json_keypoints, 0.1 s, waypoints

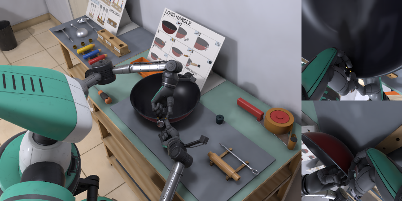R 485 219 84, -31 91 28, 14 33 -93, 0, tips 19 36 107, 20 55 109, 6 45 63, -10 43 56, -22 42 51. L 486 219 85, -11 -92 -38, 48 -38 79, 5, tips 18 -33 107, 18 -61 108, 7 -43 72, -10 -41 61, -21 -39 56. Base. Camera 424 -585 952, 1 73 -68, 99 -9 -8
{"right": {"points": [521.8, 109.5, 51.0, 483.6, 215.5, 93.6, 486.4, 222.1, 74.9], "thumb": [18.9, 36.0, 106.7], "index": [20.1, 54.5, 108.7], "middle": [6.4, 45.1, 62.6], "ring": [-9.7, 43.3, 56.3], "little": [-21.7, 42.2, 50.8]}, "left": {"points": [499.7, 329.0, 130.6, 492.0, 214.0, 95.2, 480.1, 223.4, 75.7], "thumb": [17.6, -32.6, 106.7], "index": [18.1, -61.0, 108.0], "middle": [6.6, -43.5, 71.6], "ring": [-9.8, -41.1, 60.7], "little": [-21.3, -39.2, 55.5]}, "base": [0.0, 0.0, 0.000]}

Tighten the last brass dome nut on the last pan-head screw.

{"right": {"points": [521.3, 109.6, 51.1, 483.0, 215.6, 93.7, 485.8, 222.3, 74.9], "thumb": [19.8, 44.1, 102.3], "index": [19.6, 47.7, 104.6], "middle": [6.4, 44.3, 64.2], "ring": [-9.8, 43.4, 56.2], "little": [-21.3, 42.3, 50.7]}, "left": {"points": [499.6, 329.0, 130.8, 491.8, 213.9, 95.6, 479.8, 223.5, 75.8], "thumb": [16.8, -31.4, 106.7], "index": [17.6, -60.6, 108.3], "middle": [5.8, -43.5, 73.0], "ring": [-9.8, -42.0, 63.2], "little": [-21.5, -39.3, 58.1]}, "base": [-0.1, 0.0, 0.000]}
